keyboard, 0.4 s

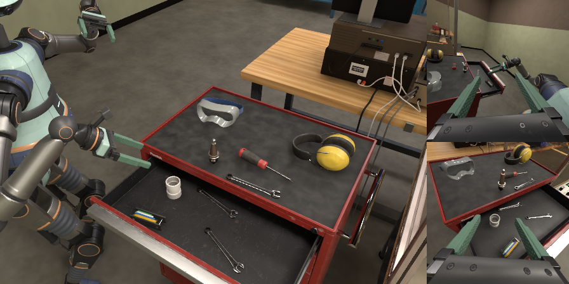R -203 662 756, 73 62 29, 37 -1 -93, 80. L -382 463 1131, 38 12 -92, -84 -37 -39, 80. Camera 868, 0 63 78, 100 0 0

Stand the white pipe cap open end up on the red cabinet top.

R> d14 f59 w25 k2 e6 j7 x4
